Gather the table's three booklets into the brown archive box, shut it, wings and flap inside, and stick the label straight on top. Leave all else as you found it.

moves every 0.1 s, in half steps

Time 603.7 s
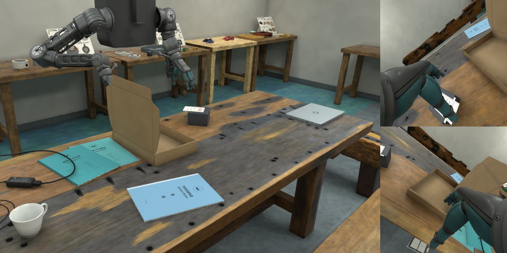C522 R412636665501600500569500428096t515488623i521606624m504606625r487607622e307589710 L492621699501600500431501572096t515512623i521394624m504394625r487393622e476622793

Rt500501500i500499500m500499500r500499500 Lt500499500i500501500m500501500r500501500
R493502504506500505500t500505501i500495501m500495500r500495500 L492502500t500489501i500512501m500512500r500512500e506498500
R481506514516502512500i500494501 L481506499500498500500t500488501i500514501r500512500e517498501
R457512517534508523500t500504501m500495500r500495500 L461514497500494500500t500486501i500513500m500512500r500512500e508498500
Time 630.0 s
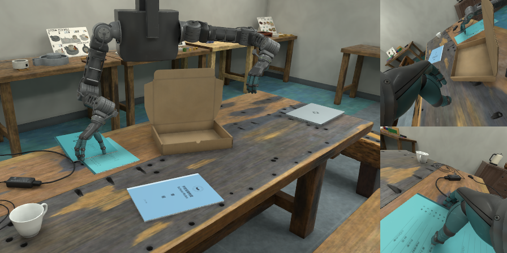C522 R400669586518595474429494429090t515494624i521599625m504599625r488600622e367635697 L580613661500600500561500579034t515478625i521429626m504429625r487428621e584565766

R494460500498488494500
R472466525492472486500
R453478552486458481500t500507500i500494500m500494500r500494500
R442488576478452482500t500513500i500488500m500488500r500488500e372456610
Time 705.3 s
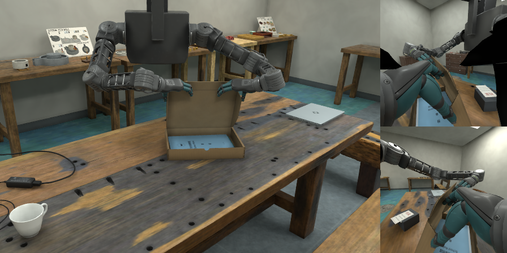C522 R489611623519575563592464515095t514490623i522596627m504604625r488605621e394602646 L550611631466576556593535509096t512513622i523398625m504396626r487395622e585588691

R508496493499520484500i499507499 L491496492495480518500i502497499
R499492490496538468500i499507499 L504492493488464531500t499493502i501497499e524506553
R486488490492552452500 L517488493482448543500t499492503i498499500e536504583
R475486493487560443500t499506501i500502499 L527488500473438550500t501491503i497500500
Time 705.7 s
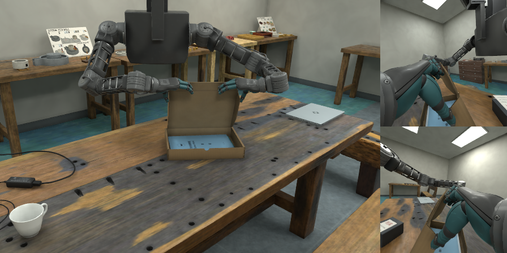C522 R489609620548570553584446495096t513488622i521603625m504604625r488605621e384611654 L549609628440570539580554526096t510515622i524395624m504396626r487395622e589589700

R472488498483562443500 L529490506469436551500t502489503i497501500
R475492501484554453500t500506501e451572607 L525494507473446542500t504490503
R482496503488540466500 L516498506480460529500t505491503e507514573
R491498498492522481500t501503500 L507500502488476516500e499518544
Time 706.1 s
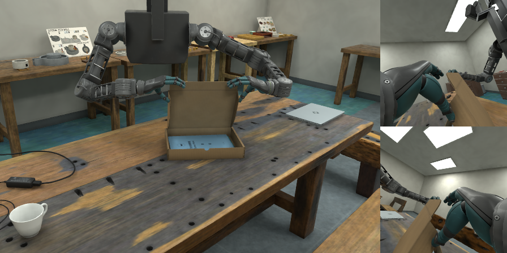C522 R485606619582553522557422476096t513492623i521604625m504604625r488605621e373625674 L554606628416554500550578537096t512509623i522396625m504396626r487395622e594589720

Lt504494502
hold
Rt500502500
Rt500503501 Lt503496501
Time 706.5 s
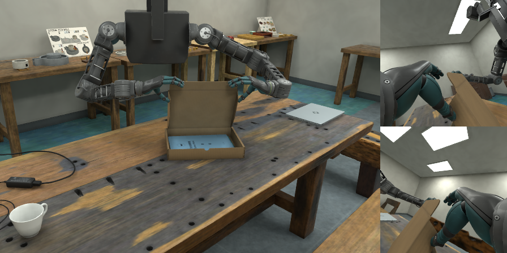C522 R485606619584551518554420476096t516491623i521604625m504604625r488605621e373626676 L554606628414551495546580538096t513509624i521396625m504396626r487395622e594591722

Rt499503501 Lt504496501
hold
Rt499504501
R502500501 L498500501
Lt504496501
Rt498503500
Lt504497500
Rt498504501
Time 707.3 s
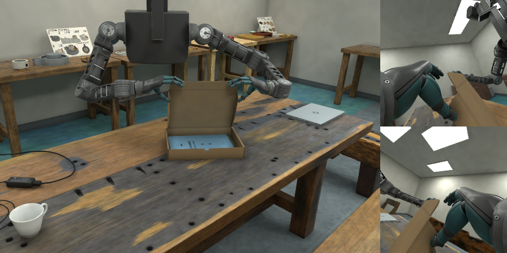C522 R485606619584551518554420475096t516491623i521604625m504604625r488605621e373626676 L554606628414551495546580538096t515510623i521396625m504396626r487395622e594591722

Rt498503501
hold
hold
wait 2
Lt502497501
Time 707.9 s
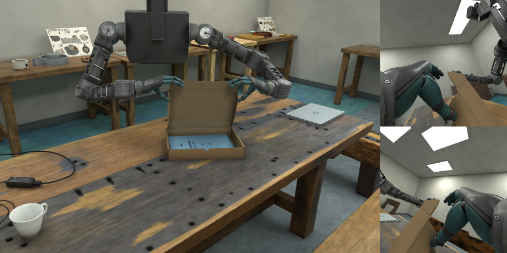C522 R485606619584551518554420475096t516491623i521604625m504604625r488605621e373626676 L554606628414551495546580538096t516510623i521396625m504396626r487395622e594591722

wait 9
Rt498503500
hold
Rt498503500
hold
Rt498503501
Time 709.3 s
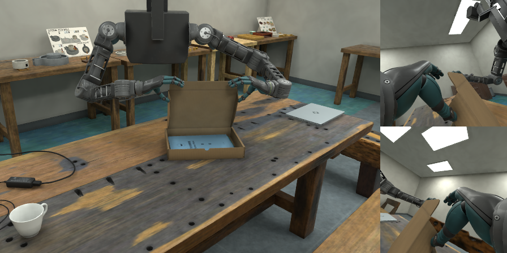C522 R485606619584551518554420475096t515491623i521604625m504604625r488605621e373626676 L554606628414551495546580538096t515510623i521396625m504396626r487395622e594591722

Rt498504501
hold
Rt499504501
hold
Rt499503500
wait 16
Lt502496501
hold
hold
hold
Rt499503501
hold
hold
hold
hold
hold
hold
hold
hold
hold
hold
hold
hold
hold
Rt499504501
hold
hold
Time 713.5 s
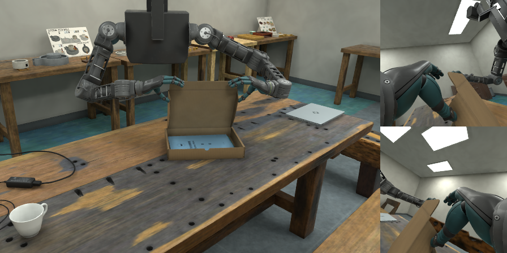C522 R485606619584551518554420475096t515491623i521604625m504604625r488605621e373626676 L554606628414551495546580538096t515510623i521396625m504396626r487395622e594591722

R500502500498500494500 L500500500497500505500
R498502501495500489500 L502500501492498509500e490522503
R496504499488498481500 L506504500484498515500
R493506498484496474500t499503500 L510506499477498522500e471554494
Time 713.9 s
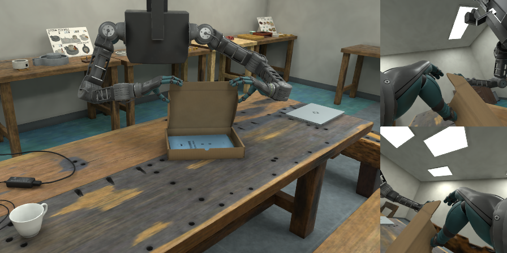C522 R484606619588545516547414481096t515491623i521604625m504604625r488605621e375628679 L555606627411544491540586531096t515510623i521396625m504396626r487395622e592595722

R491512492481492466500 L511510495474502525500e455574476
R490516486485488463500 L512516490475506528500e440580455
R493522477488482468500 L511524482480514525500e434566428
R499528469492476475500 L506530473487520519500e436542407
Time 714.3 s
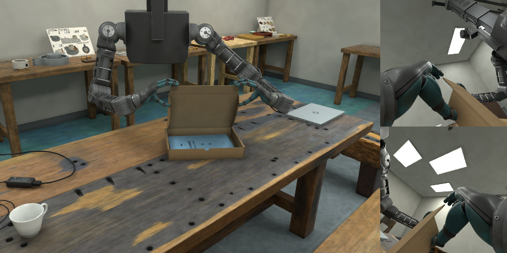C522 R482609616594526522528404493096t515493623i521604625m504604625r488605621e386632681 L558609625404527491526596514096t516509623i521396625m504396626r487395622e582608713

R508534464493480492500 L497534463495520504500e448518405
R516538464495490510500t500501500 L490540459500516487500e466496416
R521544466495502526500 L483546459504504472500
R526550467495512537500 L480550460507494462500t499498500
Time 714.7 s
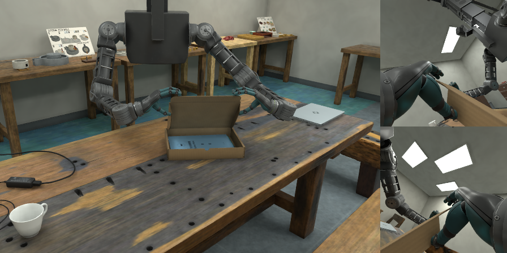C522 R485617608590536525537407498096t515493623i521604625m504604625r488605621e391627672 L556618617407538498537592513096t517508623i521396625m504396626r487395622e574609697

R529552470495520545500 L478552463509484455500
R530550474496524549500 L479552467509480453500
R525540480496522541500 L482544474507480460500t499497501
R519530486497518530500 L487530483505484469500
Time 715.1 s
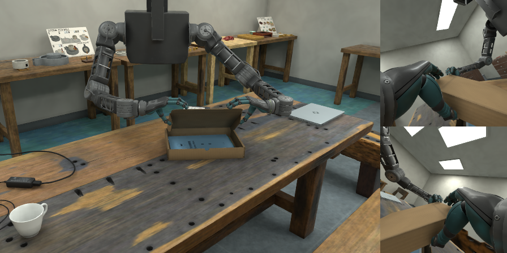C522 R489627602577562511563423494096t515492622i521604625m504604625r488606621e386624668 L554627610423563490560576524096t516509623i521396625m504396626r487394621e577607699

R511516495499510517500 L491518492503492482500
Rt501502501r500499501 Lt499496501r501502500
R502504501 Lt499496501
Rr500498501 Lr502503501
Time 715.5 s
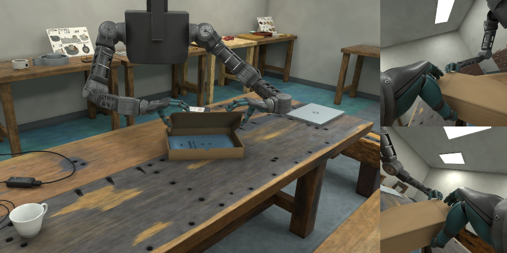C522 R490629601574566509567426492096t514490622i521604625m504604625r488606621e385624667 L553629609427567489563573526096t515510623i521396625m504396626r486394621e578607701

L496504501502500499500r502503501
Rt502503501r500498501
Rr500497500 Lr502504501
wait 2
Rr500498501 Lr501504501
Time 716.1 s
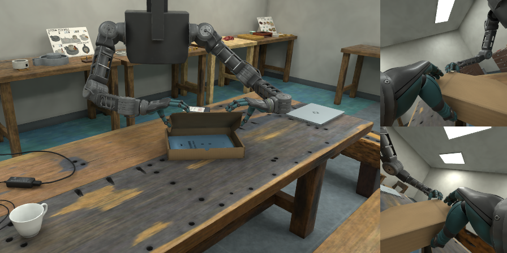C522 R490629601574566509567426492096t514490622i521604625m504604625r487605622e385624667 L553629609427567489563573526096t515511623i521396625m504396626r488394621e578607701

Rt503503501
hold
Lr501505501
hold
Lt499495501
hold
hold
Rt503504501
Rr501498500
Lr501505502
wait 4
Rr500498501
hold
hold
Rt503503501 Lr501506501
Rr499498500
hold
hold
Rr500499501
Lr501505501
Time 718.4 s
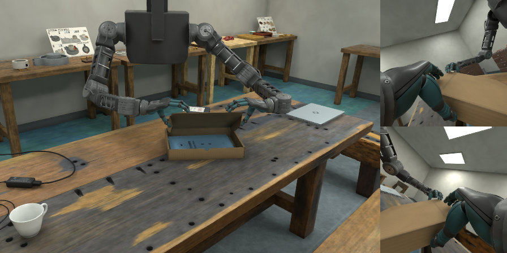C522 R490629601574566509567426492096t515490623i521604625m504604625r487605622e385624667 L553629609427567489563573526096t515511623i521396625m504396626r487395622e578607701

hold
Rr500499500
hold
hold
hold
Rt504503501
Rr501499500 Lr502505500
hold
hold
hold
L497504503r500504502
hold
Rr499500500
Rt503503501
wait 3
Lt501495501r500503501
hold
hold
L496504501r499503501
Lt501496501
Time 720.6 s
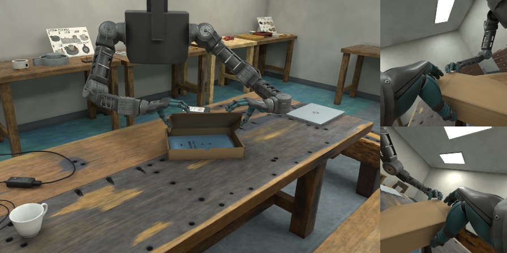C522 R490629601574566509567426492096t515490623i521604625m504604625r487605622e385624667 L553629609427567489563573526096t514510623i521396625m504396626r488395622e578607701

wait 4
Lt502495501
Lr500502500
hold
hold
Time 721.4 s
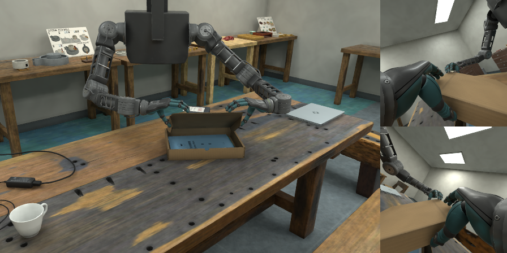C522 R490629601574566509567426492096t515491623i521604625m504604625r487605622e385624667 L553629609427567489563573526096t515510623i521396625m504396626r487395621e578607701

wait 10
Lr501502501
hold
hold
R497500509t502503500 L496508499505494490500r500502501
R491498517 L495512497511486476500t502495501
R481494533502504501500e463506522 L492520494522476456500e541470544
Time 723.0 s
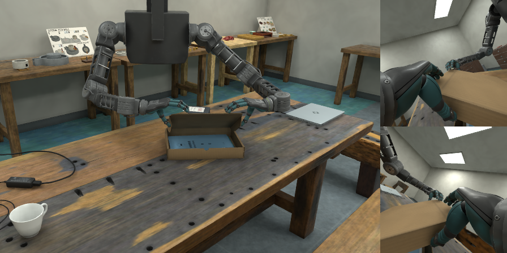C522 R489629603574566509567426492096t515491623i521604625m504604625r487605622e384624668 L553630609433573488567567531096t515510623i521396625m504396626r489393621e580606704

R477494549504508505500e443508532 L489524491528466441500r498504501e549452546
R485502574508518514500t504503501 L481526491533460436500
R495516595513528521500t502501501 L474526495531456438500t502497501r499505501
R503518599513530523500t499498501 L464524498527452450500
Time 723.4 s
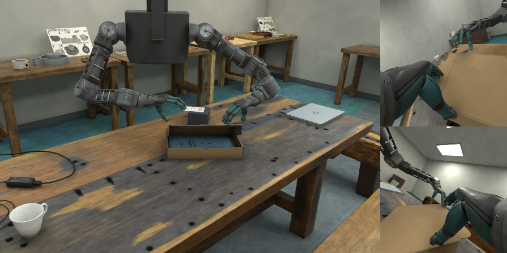C522 R486630616568573504572434480096t518493624i521604625m504604625r487605622e370625676 L551635607472596493575526560095t516506623i521396625m504396626r487394621e589596711

R507516592513528523500t498496500 L456520501523452464500t500502501
R513516584511528522500e490520549 L452520500521452473500t498504500
R518520580511530524500t499499500e525544570 L447520497520448477500t498504499r500502501e483520478
R524524580514532525500t499500500 L439522498520444477500r500500501e468540464
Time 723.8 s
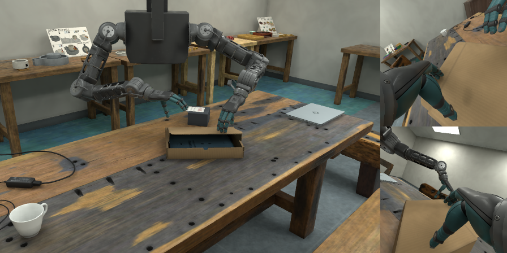C522 R488634634556583498576448460096t516489624i521604625m504604625r487605622e366629686 L542640607494600503552501585096t515509624i521396625m504396626r487398622e590594710

R528528577515536529500 L433524493523438480500r500498499e455548447
R536534579516540531500 L430526482526430484500t500501500r500497499
R547536580517542535500e607536578 L431532473530424489500m500499499
R550538581517544537500e604522552 L433536466532424495500
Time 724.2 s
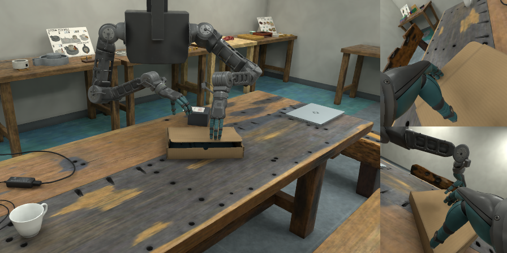C522 R495641651536593496570471435096t515490624i521604625m504604625r487605622e384638704 L529645604499598519506481598096t515511623i521396625m504396625r487395622e578604696

R549542579515544537500e606512545 L439540464531430499500
R552548574515542535500e609504549 L449542469530438501500e422518430
R556554573516538533500e601496522 L464540477523452501500e440506447
R557560564514536531500e584488481 L479530486515468502500
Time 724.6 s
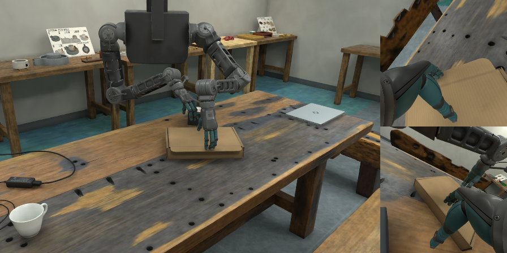C522 R505651667511599501551495414096t515490624i521604625m504604625r487605622e405639712 L518653599486593535464462585096t515511623i521396625m504395624r487395622e562608681

R547566546510530526500e566486455 L486520490509482502500m501499501
R533566526507520517500e539486449
R516558510505512509500e517490451 L493514504503500503500m502495501
R503542495e503494461 Lm503493501
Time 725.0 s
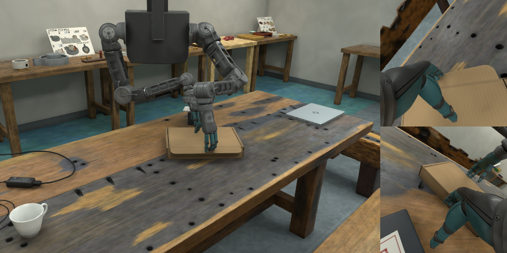C522 R512664674498600506536506407096t515490624i521604625m504604625r487605622e415637703 L517654596484592536457461581096t515511623i521396625m502400625r487395622e559608679

R500524487e497496470 L494512508m503493501
R500510487e498496473 Lm504492500
R499502490e500496479 Lm504491500
Rm500502500r500503499e498498488
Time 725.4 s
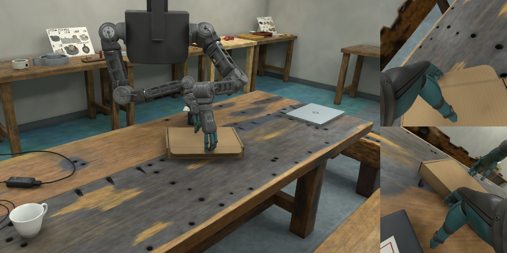C522 R513667672498600506536506407096t515490624i521604625m504602626r487602622e414636697 L517654597484592535456461581096t515511623i521396625m503398625r487395622e559608679

L495512504m504491500
Rm499504499r500505499 Lm504491500
Rm499504499r500505499 Lm504492500
R498500494502500501500r500506499
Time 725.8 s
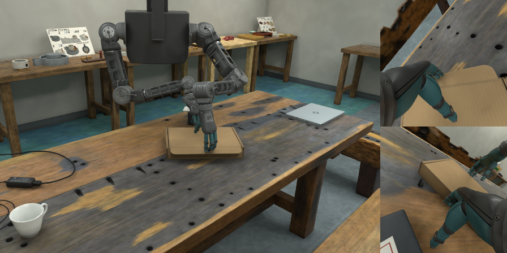C522 R512667672498600506536506407096t515490624i521604625m504603626r488603622e414636697 L517654597484592535457461581096t515511623i521396625m504395625r487395622e559608679

Rm499504499 L497514505
R498500492m499504499r500505498 L497520505506502506500
L498528507508502506500m502495500
L497538511511502507500
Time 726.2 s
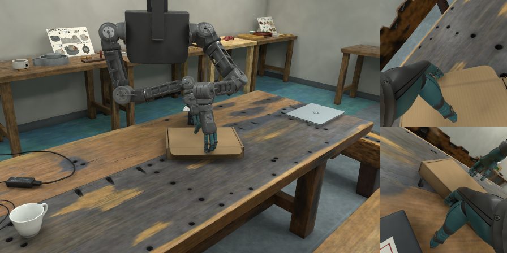C522 R513667672498600506535507407096t515490624i521604625m504604626r488604622e415636697 L517655597483592535457461581096t515511623i521396625m505394625r487395622e559608679

Rm499504499 L498544513512502507500m501495500
Rr499505498 L496548514512502507500m501496500
Rr499506498 L496552516r500501500
Rm499504498 L499554517511500507500m499503500r500503501
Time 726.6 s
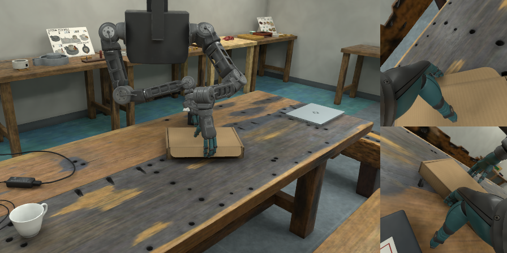C522 R512667672498600506536507407096t515490624i521604625m504604626r488603622e415636697 L517660596483591538458459581096t515511623i521396625m507390625r488390620e558610679

L499550517m498503500r499506502
Rm499505498 L498542513m498505501r499507503
Rm499506499r499507498 L497542518
Lm499503500r498509504
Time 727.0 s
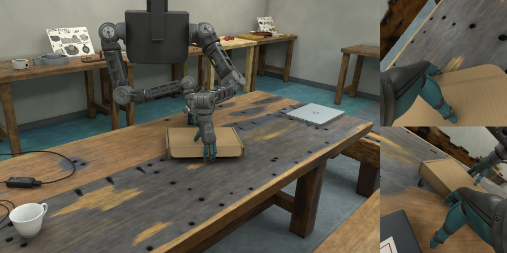C522 R512668672498600506536507407096t515490624i521604625m504604625r488605622e415636697 L517665597482590539459457580096t515513623i522395624m505394625r489389619e557611680

Lt500497501r498511504
Lt500496502i499501501r498512504
Rm499505499 Lt500495502r497513504
Lt500494502r498514504
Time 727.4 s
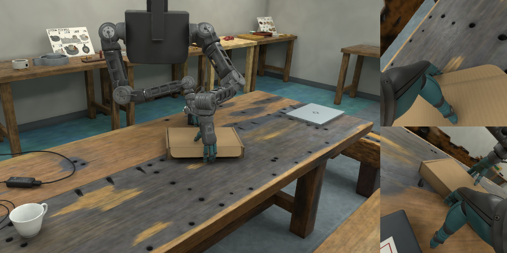C522 R512668672498600507536507407096t515490624i521604625m504604625r488605622e415636697 L517665597481589541460455580096t515513622i521394624m504396625r488391620e556611679

Li500503501r498514504
L496514516t500493502r498514504
Lr498514504
Lt500492502r498515504
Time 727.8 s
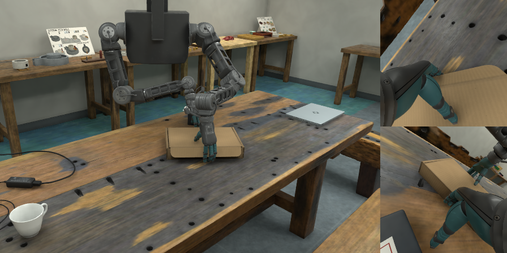C522 R512668672498600507536507407096t515490624i521604625m504604625r488605622e415636697 L517665597480589541460454580096t515514622i521395625m504396625r488392621e556611679

Lt500491503
Li499502501r498515504
Rr498506498 L496510516t501490503r498516504
L497502518t501489503
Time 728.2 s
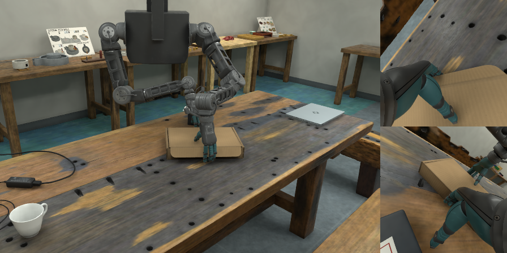C522 R512668672498600507536507407096t515490624i521604625m504604625r488605622e415636697 L517665597480589541460454580096t515513623i520396625m504396625r487392621e556611679

L496490520r499517504
L496476522500498500500i500502501r499518504
L494466523496498499500t500491502r499519504
L494466527493498498500r499519504
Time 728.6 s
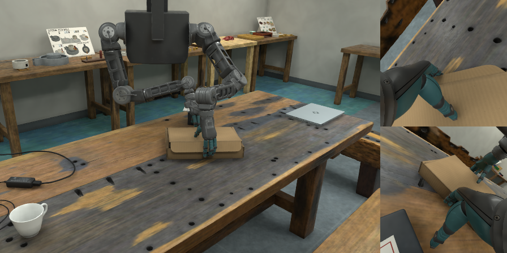C522 R512667672498600506536507407096t515490624i521604625m503604626r487604622e414636697 L517659599480590539460456581096t516508624i520396625m504396625r487393621e559610680

L493472531492498494500t499494502r499519503
Rr499507497 L493478538491498492500t498495501i501502501
L491490547489498493500t498496501r500518503
L491498553490498495500t498495501
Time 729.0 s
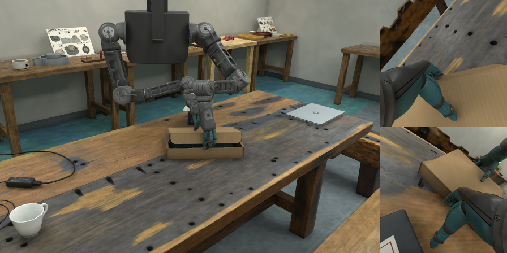C522 R512668672498600506535507407096t515490624i521604625m504603626r487604622e414636697 L516653604483593533459463583096t516510624i521398625m504396625r487396621e563610684

L491506547492498494500i500499500
Rm500506498r500508497 L491508534492500494500t498494501
L494508521i500498499r501512502
Lr501510502
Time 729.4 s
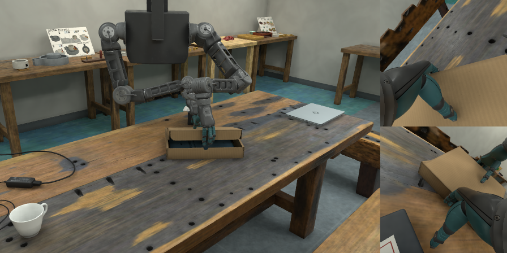C522 R512668672498600506535507407096t515490624i521604625m504603625r487604621e414636697 L516652608485594530458467584096t516510623i521399626m504396625r487400622e566611688

Rm500507498
Rr499509498 Lr501509502
Lt498494501r501508502
L494514514497498497500t498495501r501508502
L493514512t498496500r501507502
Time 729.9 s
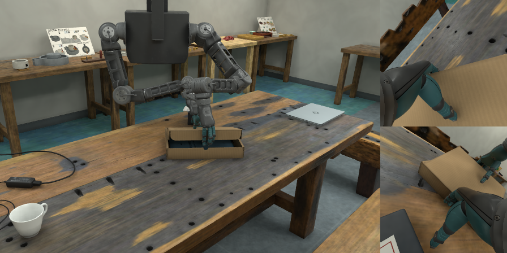C522 R512668672498600506535507407096t515490624i521604625m504604625r488605622e414636697 L516652608485594530458467584096t516510623i521400626m504396625r487398622e566611688

Rm500508498 L493516511494498495500i500495498r501507502
Rr499508497 L494518506490498495500i500494498r501507502
L493522504487498491500t498495501r500507502
L492524507482498489500i500496499r500507502
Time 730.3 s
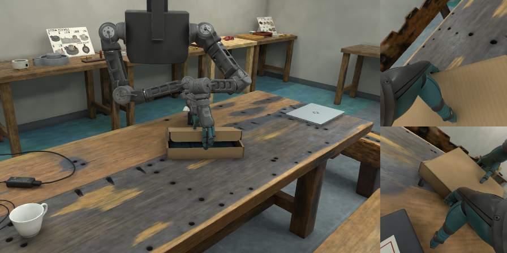C522 R512668672498600506535507407096t515490624i521604625m504605625r488606622e414636697 L516653606487596526456471585096t513512622i521396625m504396625r488395622e565611688

Rr499507497 L493526511479500487500i500499499
Rr499507497 L494528514477500486500i500501500r500508502e511506524
L496528514477498486500t502496501r499509502
Rr499507497 L496526514479498487500t503497501
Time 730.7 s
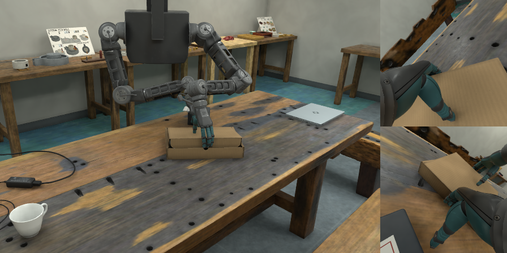C522 R512668672498600506535507407096t515490624i521604625m504604625r488605622e414636697 L515656606493599513455485588096t512509623i521396625m504395625r489392621e567612691

Rr499507497 L496526516484498488500t504497501r498512502
L496522516487498491500t505497501
L498518515491498492500t505498501r497515503
L498516515494498494500t506498501m500502501r497516503
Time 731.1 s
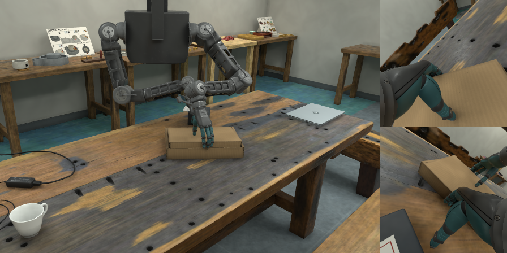C522 R512668672498600506535507407096t515490624i521604625m504604625r488604621e414636697 L515656606495600508456490589096t512509623i521396625m504394625r489391621e567612692

Lt506498501r497517503
Lm500503501r497517503
Lt507498501r496518502
Lr496518502
Lt508498501r496519502
Lm499503500r496519503
Lr496520503
Rr499508498 Lt508498501r496521503
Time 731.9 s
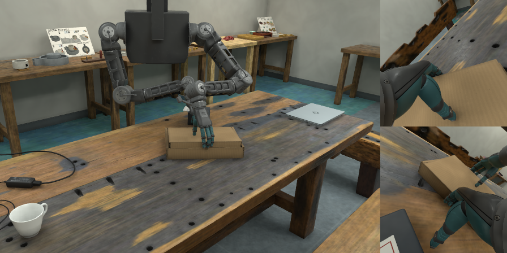C522 R512668672498600506535507407096t515490624i521604625m504604625r488604621e414636697 L515656605495600508457491590096t513509623i521396625m504395625r488392620e568612692

Lt509498501
Lr496521503
Lr497522503
Rm499507498 Lt509497501m500502500
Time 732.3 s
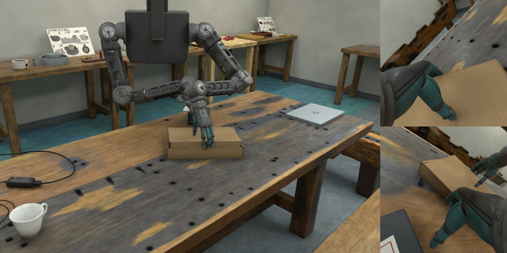C522 R512668672498600506535507407096t515490624i521604625m504604625r488605622e414636697 L515656605495600508457491590096t514510623i521396625m504396625r488393621e568612693

Lt510497501r497522503
Lr496523503
Rr499507497
Lm501501500
